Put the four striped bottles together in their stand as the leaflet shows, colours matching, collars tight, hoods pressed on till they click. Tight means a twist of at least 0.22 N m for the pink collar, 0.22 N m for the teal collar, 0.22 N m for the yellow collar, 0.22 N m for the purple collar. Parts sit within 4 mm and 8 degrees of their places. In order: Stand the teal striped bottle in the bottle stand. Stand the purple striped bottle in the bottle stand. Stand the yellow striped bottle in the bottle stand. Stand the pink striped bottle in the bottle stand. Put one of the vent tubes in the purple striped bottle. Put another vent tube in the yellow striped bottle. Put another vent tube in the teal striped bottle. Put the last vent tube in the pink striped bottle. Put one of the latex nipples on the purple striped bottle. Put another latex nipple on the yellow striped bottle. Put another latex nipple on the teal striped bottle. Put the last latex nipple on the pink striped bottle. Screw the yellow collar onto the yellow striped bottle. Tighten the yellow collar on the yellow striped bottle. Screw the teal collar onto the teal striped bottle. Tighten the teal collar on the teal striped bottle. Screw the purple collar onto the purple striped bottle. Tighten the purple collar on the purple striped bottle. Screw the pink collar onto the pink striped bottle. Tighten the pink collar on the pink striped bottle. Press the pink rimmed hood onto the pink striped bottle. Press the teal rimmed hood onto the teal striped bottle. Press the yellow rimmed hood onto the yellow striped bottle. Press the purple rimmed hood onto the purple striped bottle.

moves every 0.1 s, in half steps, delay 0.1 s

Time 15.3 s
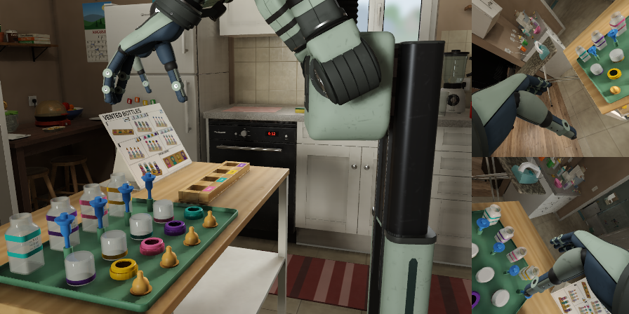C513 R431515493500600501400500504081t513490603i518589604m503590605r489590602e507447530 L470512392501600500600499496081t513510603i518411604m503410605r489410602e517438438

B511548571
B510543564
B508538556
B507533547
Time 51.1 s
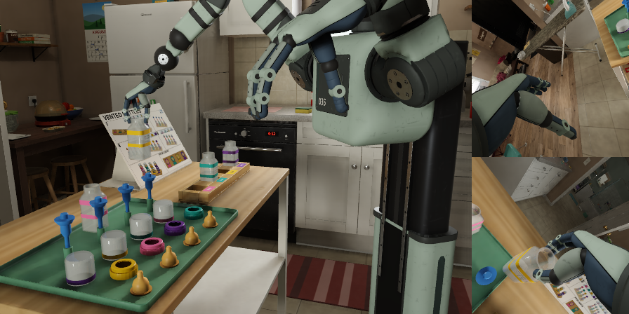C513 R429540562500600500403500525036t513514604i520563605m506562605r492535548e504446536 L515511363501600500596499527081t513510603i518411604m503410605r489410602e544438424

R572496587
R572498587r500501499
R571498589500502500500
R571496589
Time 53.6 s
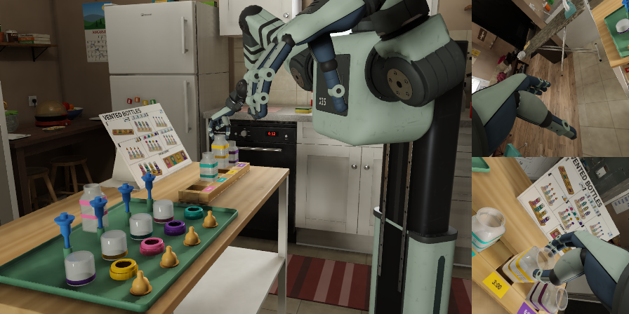C513 R482567632500600500404500526036t513514604i520563605m506562605r491536546e514468588 L515511363501600500596499527081t513510603i518411604m503410605r489410602e543438424

hold
hold
R502498499
hold
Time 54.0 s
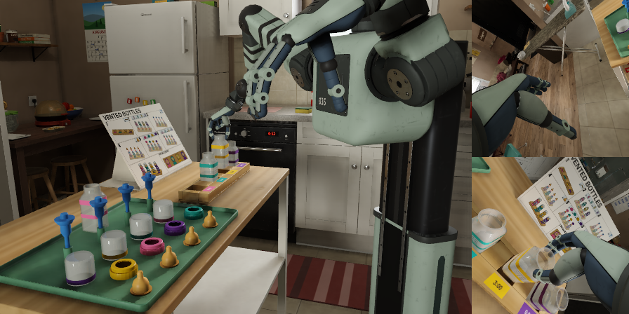C513 R482567632500600500404500526036t513514604i520563605m506562605r491536546e514468587 L515511363501600500596499527081t513510603i518411604m503410605r489410602e543438424

R502500499
R502506499499498498500
R502514499
R501520498
R502526499498500499500
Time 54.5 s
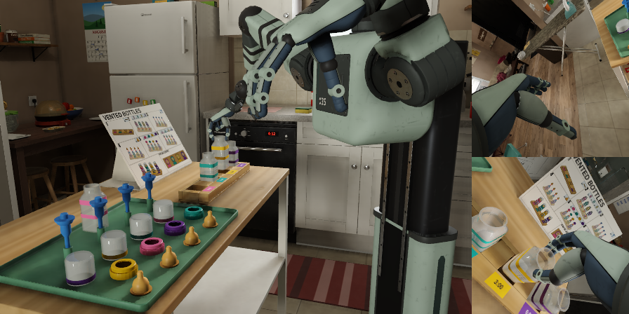C513 R482569632501600499403501526036t513514604i520563605m506562605r491536546e514470588 L515511363501600500596499527081t513510603i518411604m503410605r489410602e543438424

R502530499t503521496
R502530499
R502526499
R503520497
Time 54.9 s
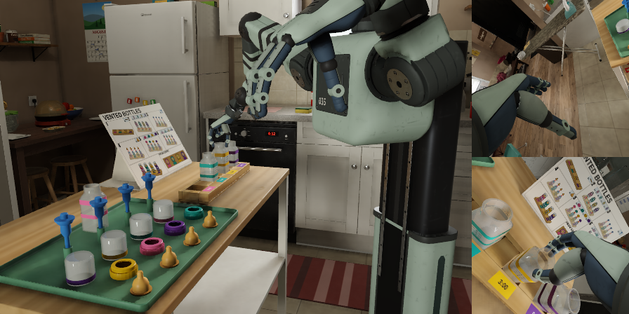C513 R482576632501600498403502526036t514514605i520563605m506561605r491536546e514474591 L515511363501600500596499527081t513510603i518411604m503410605r489410602e543438424

R503510497
hold
hold
Rt500511498i499494499m500495498
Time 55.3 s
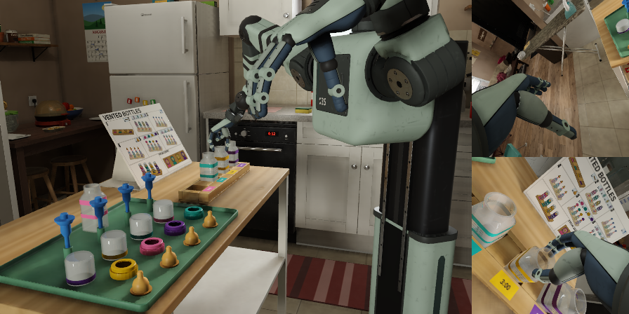C513 R482578632501600499403502526037t514513605i520563605m506561605r491536546e514475592 L515511363501600500596499527081t513510603i518411604m503410605r489410602e543438424

Rt500499500i500499500m500499500
Ri500501500m500501500
hold
Rt500501500i500501500m500501500
Rt500499500i500502500m500501500
Rt500496500i500505500m500506500
R502494499t500492500i500508500m500511500r500499504
R499476496t499493500i500509500m500511500r500497505
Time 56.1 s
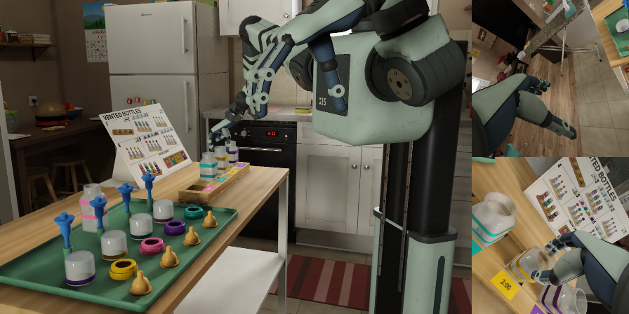C513 R482578631501600499403502526045t514509605i520567605m506566605r491536547e514475592 L515511363501600500596499527081t513510603i518411604m503410605r489410602e543438424

R493456488t499496500i500506500r500498506
R476456461m500502500r500499505
R459468435502498501500r500500504
R446482418
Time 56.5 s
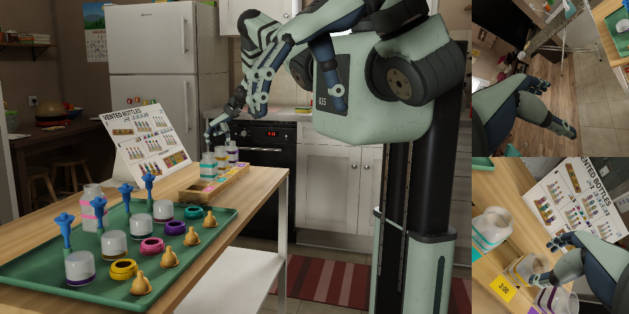C513 R477570624501600499403501525059t513503605i520575605m506575605r492533554e510467584 L515511363500600500596499527081t513510603i518411604m503410605r489410602e543438424

R440492410500498500500
R440496408
R440496410499496502500
R440496410
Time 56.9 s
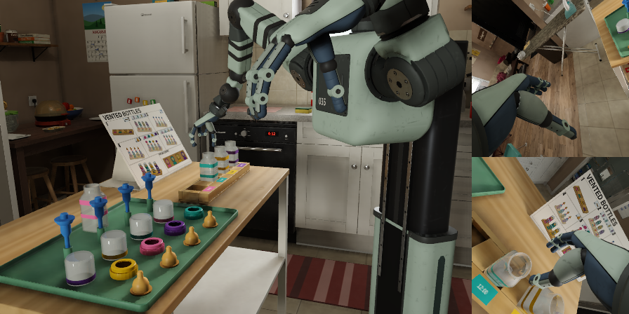C513 R464569605501600499403501523059t513503605i520575605m506575605r492533555e503462573 L515511363501600500596499527081t513510603i518411604m503410605r489410602e543438424

R440496408500496500500
R440496408500496500500
R440498408
R440496408499498502500
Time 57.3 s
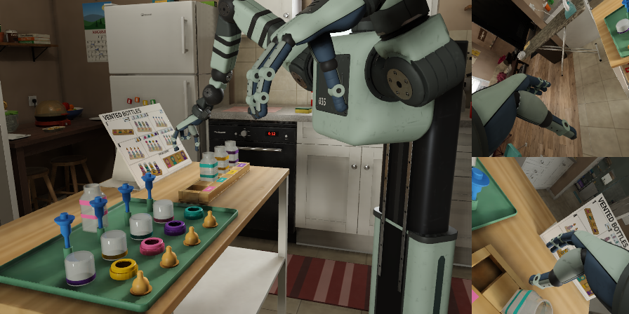C513 R453569588501600499402501521059t513503605i520575605m506575605r492533555e496460560 L515511363501600500596499527081t513510603i518411604m503410605r489410602e543438424

R440496408500496500500
R440496410502496501500
R438498408502496501500
R440500408499496502500
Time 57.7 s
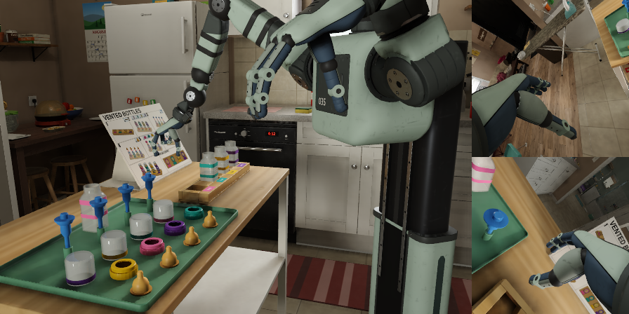C513 R440569568501600500402501518059t513503605i520575605m506575605r492533555e491460545 L515511363501600500596499527081t513510603i518411604m503410605r489410602e544438424

R440500410499496502500
R440500410
R440500408500498500500
R440502410500496500500
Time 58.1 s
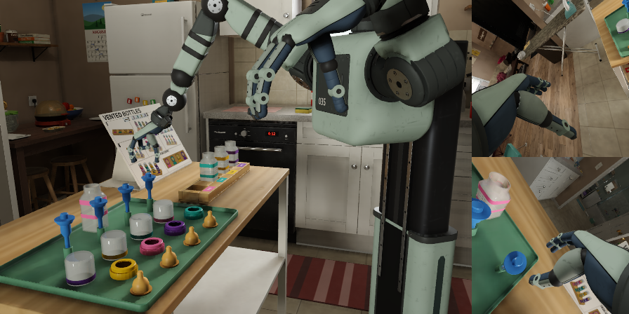C513 R427570548500600499401501516059t513503605i520575605m506575605r492533555e488464532 L515511363501600500596499527081t513510603i518411604m503410605r489410602e544438425

R440502410
R440504410501496502500
R441506413
R447506421
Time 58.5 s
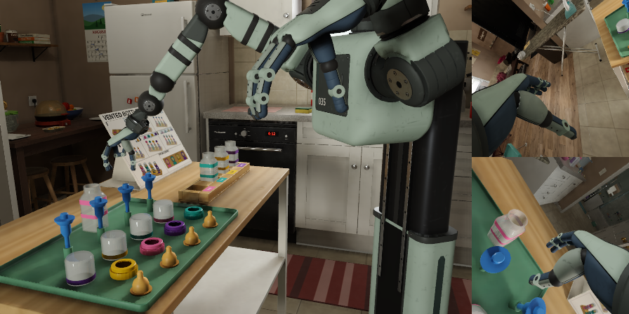C513 R414571529500600500401500513059t513503605i520575605m506575605r492533555e485471521 L515511363501600500596499527081t513510603i518411604m503410605r489410602e544438424

R455504430500498500500
R465504443
R475502459499498502500
R486500479
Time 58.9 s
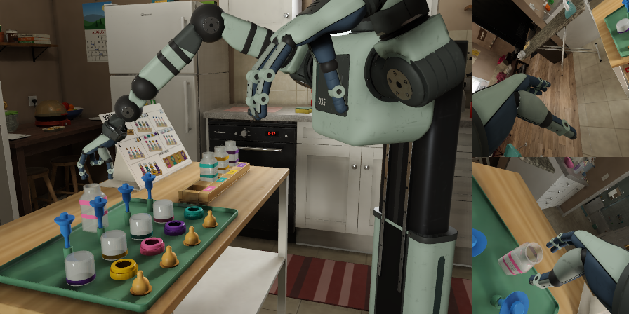C513 R405572515501600500401501513059t513503605i520575605m506575605r492533555e483478516 L515512362501600500596499527081t513510603i518411604m503410605r489410602e544438424

hold
hold
hold
hold
